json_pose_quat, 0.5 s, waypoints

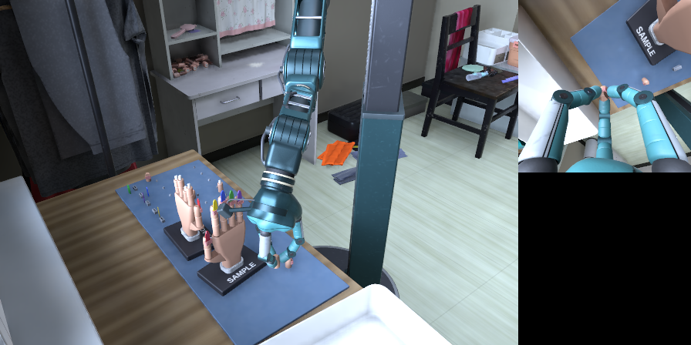R 86 606 164, 0 0 -100, -25 -97 0, 10, tips 0 -14 151, 12 7 151, -11 6 152. Base. Camera -41 1267 783, 19 -82 -53, -98 -20 -4
{"arm": {"position": [0.086, 0.606, 0.164], "rotation": [0.000, 0.992, -0.125, 0.002], "gripper": 0.010, "thumb": [0.000, -0.014, 0.151], "index": [0.012, 0.007, 0.151], "middle": [-0.011, 0.006, 0.152]}, "base": [0.000, 0.000, 0.000]}

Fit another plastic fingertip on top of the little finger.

{"arm": {"position": [0.199, 0.599, 0.214], "rotation": [-0.001, 0.940, -0.340, -0.001], "gripper": 0.008, "thumb": [0.000, 0.006, 0.140], "index": [-0.013, -0.008, 0.134], "middle": [0.014, -0.009, 0.133]}}
